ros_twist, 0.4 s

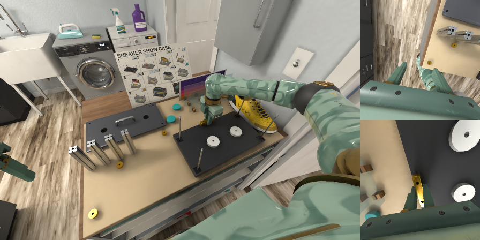R 480 -360 911, 0 0 -100, -100 -1 0, 15. L 381 260 1100, 0 -1 -100, 0 -100 1, 66. Base. Head -26 47. Camera 124 -35 1414, 61 -30 -73, -43 -90 0

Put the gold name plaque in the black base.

right_twist: {linear: {x: 0.002, y: 0.000, z: -0.016}, angular: {x: 0.00, y: 0.00, z: 0.00}}
right_gripper: {position: 0.000}
left_twist: {linear: {x: 0.000, y: 0.000, z: 0.000}, angular: {x: 0.00, y: 0.00, z: 0.00}}
left_gripper: {position: 0.066}
cmd_vel: {linear: {x: 0.000, y: 0.000}, angular: {z: 0.000}}
head: {pan: 0.00, tilt: 0.00}
